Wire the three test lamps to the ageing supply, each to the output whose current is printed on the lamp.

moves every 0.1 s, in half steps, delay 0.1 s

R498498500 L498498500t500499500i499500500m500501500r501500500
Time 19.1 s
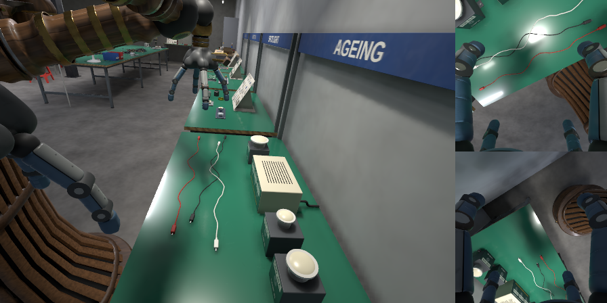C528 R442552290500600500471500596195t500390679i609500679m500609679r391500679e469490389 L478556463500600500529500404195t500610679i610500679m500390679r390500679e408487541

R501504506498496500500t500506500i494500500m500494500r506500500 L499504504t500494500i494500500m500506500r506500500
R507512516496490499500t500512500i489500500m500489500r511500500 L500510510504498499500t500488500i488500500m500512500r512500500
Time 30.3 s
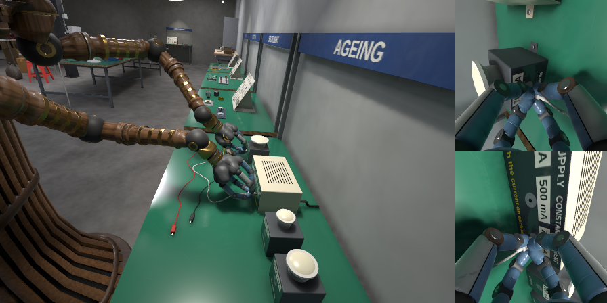C528 R534629414575565490537447424005t500483676i507497670m497508671r482504676e379588439 L532630500575565513468554422005t500516676i506503671m497492672r482496677e413524544

R517502496t501523484i483503487m503481485r528486480 L518502502t501476484i481497485m503521484r529514480
R519504496t501521486m503481486 L520502503t501477484
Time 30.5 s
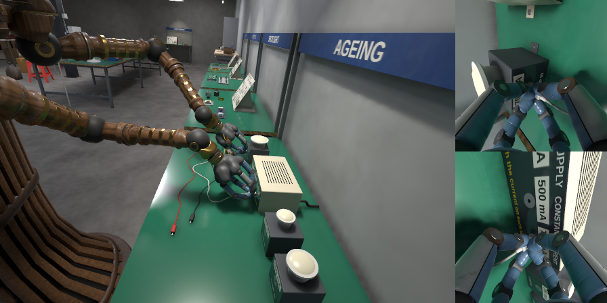C528 R535629414575565490537447424005t500483675i506497670m497508671r483504676e380588439 L533629500575565513468554422004t500516676i506503670m497492671r483496677e414524543

Rt501519487
Rt500519488r530496479 L512504501t500478486m503520485r532504477
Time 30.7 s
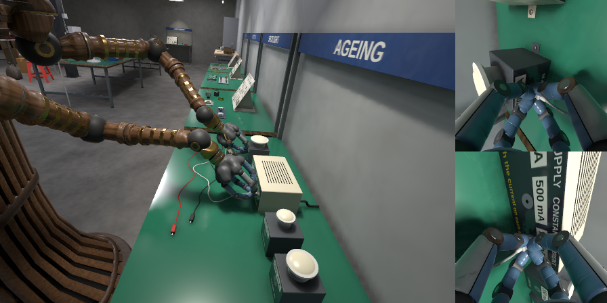C528 R535629414575565490537447424005t500483675i506496669m497508670r483504676e381588439 L534629500575565513468554422004t500516676i506503670m497492671r483496676e414524543

hold
hold
R505504497 L506504501
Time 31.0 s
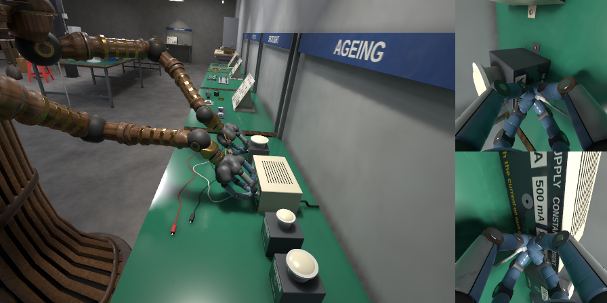C528 R535629414575565490537447424005t500483675i506496669m497508670r483505675e381588439 L534629500575565513468554422004t500516676i506503670m497492671r483495676e414524543

R499504496 L500504500
R497504495 L496504501
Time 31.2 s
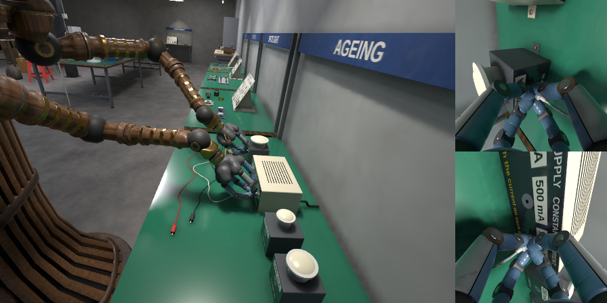C528 R535629414575565490537447424005t500483675i506497669m498508671r484505675e380588439 L534629500575565513468554422005t500516676i506503670m497492671r483494676e414524543

R495504495 L494504499
R495504495
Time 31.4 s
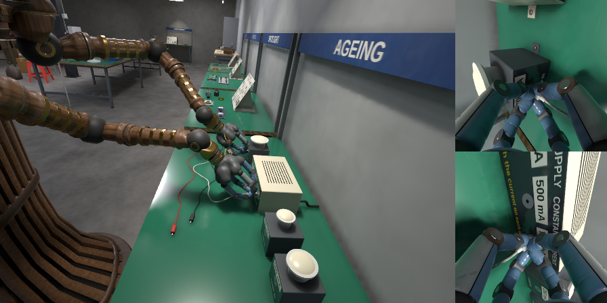C528 R535629414575565490536447424005t500483675i506497669m498508671r484505675e379589439 L533629500575564513468554422005t500516676i506503670m498491671r484494676e414524544

L496502499
hold
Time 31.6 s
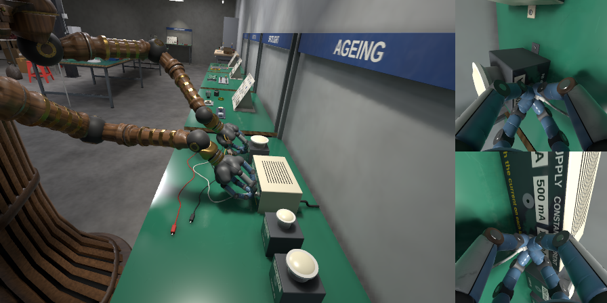C528 R535630414576565490536447424006t500483676i506497669m498508671r484505675e379589439 L533630500575564513468554422005t500516676i506503670m498491672r484494676e413525544

hold
R499502496t500510494i491502494m501490493r515497491 L498502500t500489493i490498493m501511492r516504490
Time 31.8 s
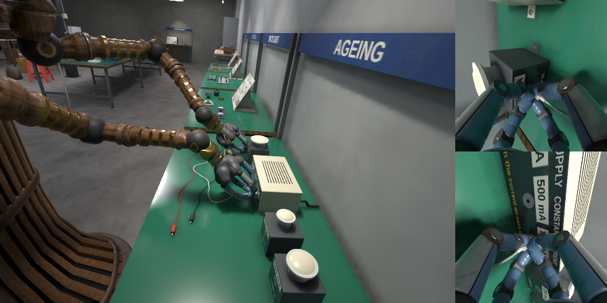C528 R535630414576565490536446424006t500483676i506497669m498508671r484505675e379589439 L533630500576564513468554422005t500516676i506503670m498491672r484494676e413525544

R501502496t500499500i499500500m500499500r501500500 L500502500t500500499i499500500m500501500r501500500
Ri501500500m500501500r499500500 Lt500501500i501500500m500499500r499500500
Rt500498500i502500500m500502500r499499500 Lt500501500i502500500m500498500r499500500
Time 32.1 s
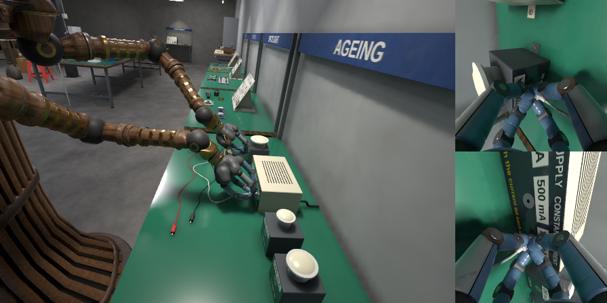C528 R535630414575565490536446424008t500482676i507496670m498509671r483506676e379589439 L533630500575564513468554422007t500518677i507503671m498491672r482493677e413525544

Ri502501499r499499499 Lt500501500i502499500m500498500r499501500
Rt500498500i502501500m500502500r498499499 Lt500502499i502499500m500498500r498501499
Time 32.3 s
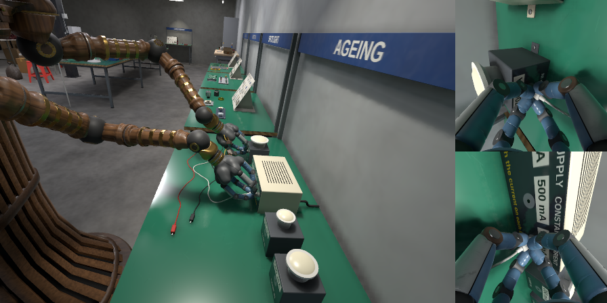C528 R535630414575565490536446424010t500480676i508496670m498510671r481506676e379589439 L533630500575564513468554422010t500519677i508503671m498489672r481493677e413525544

Rt500497499i503501500m500503500r497499499 Lt500508500i513498504m501490503r493503500
R495496497500502500500t500496500 L497496497t500510501i519497506m501487504r492504501
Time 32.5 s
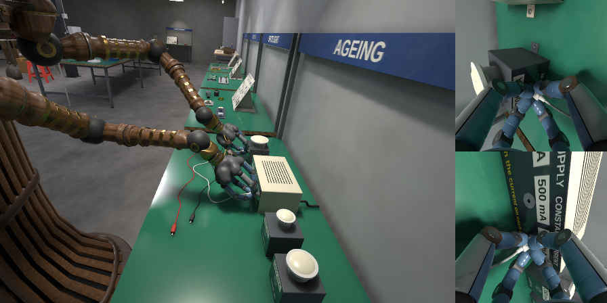C528 R535630414575565490536446424012t500479676i510496670m498511671r480505676e379589439 L533630500575565514468554422013t500520676i510503671m498488672r480494677e413525544

R476482499500506500500t500498500i502500500e486480515 L482484496500496500500t500508502i517498506m502487505r493504502
R454468502502510500500t500497502i509501505m501508504r496498502e467464527 L467470501500492500500t500503502i516498507m501491504r496503502e492476506
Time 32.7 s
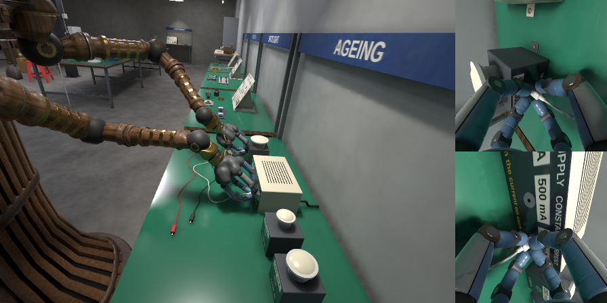C528 R534630414575565489536446423017t500477676i511497670m498513671r479505675e377587440 L533630500575565514468554422029t500527677i519502674m499479675r475497677e412524545

R436460500501526502500t500497502i513502507m501511506r495497503e455438543 L453462516500482500500i508499504r498502501
R427462496500542502500t500496502i513502507m501512506r494496503e455416551 L450460531501470502500i502499502m500497502
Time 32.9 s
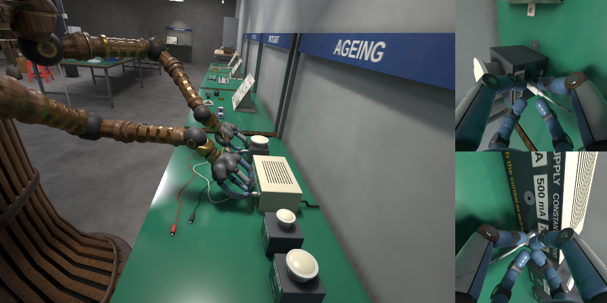C528 R528626414574565486531447421022t500475677i515497672m499516673r477504676e372582444 L528626501574565517472554421036t500529679i529500679m500474678r473499678e411520546

R433472495500548502500i509502505m501509504e469416546 L460468540501462504500i499500500r499501500
R446480494499550504500t500498501i506501502r497498501e489438530 L473476545500458502500
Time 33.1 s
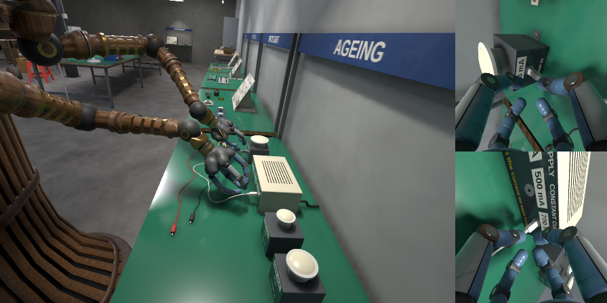C528 R520622413571566474518448417031t500473678i524499677m499524677r474501678e367572449 L523622506571565526481553418037t500529679i530500680m500472679r472499679e410517547

R455488492501552504500i503501501m501503501e503466515 L479488546500456502500
R457492492501552502500i502501501 L481492549499456504500
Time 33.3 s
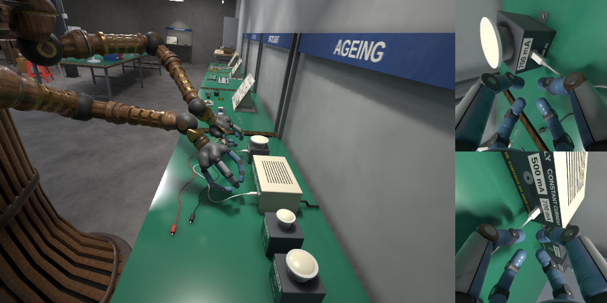C528 R514620412564567462503448415035t500472678i527500678m500527678r472500678e366568451 L520620511566566537494553415037t500529679i529500679m500472679r472500679e411517546

R455496490500552502500 L482494549499458504500
R455496490500550502500 L482498549500458502500
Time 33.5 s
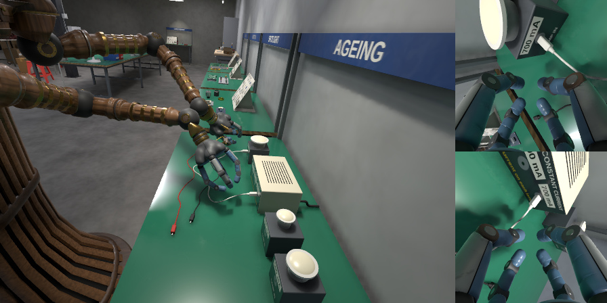C528 R509620411555568451487449415036t500472679i528500679m500528678r472500679e367568451 L518619518558567546507552415037t500529679i529500679m500472679r472500679e412518545

R456500488500550502500 L481502549500458502500
R458504488501552502500 L482504549500458502500
